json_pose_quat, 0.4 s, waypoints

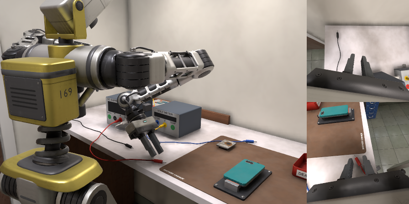R 172 -234 40, -22 -66 -72, -97 23 9, 29. L 450 233 160, 28 41 -87, 82 -57 0, 21. Base. Camera -564 -571 435, 87 41 -26, 43 -90 0
{"right": {"position": [0.172, -0.234, 0.040], "rotation": [0.319, 0.586, -0.718, 0.200], "gripper": 0.029}, "left": {"position": [0.450, 0.233, 0.160], "rotation": [0.121, -0.855, -0.450, -0.228], "gripper": 0.021}, "base": [0.000, 0.000, 0.000]}

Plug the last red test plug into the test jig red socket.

{"right": {"position": [0.172, -0.234, 0.015], "rotation": [0.319, 0.583, -0.720, 0.199]}, "left": {"position": [0.450, 0.233, 0.159]}}
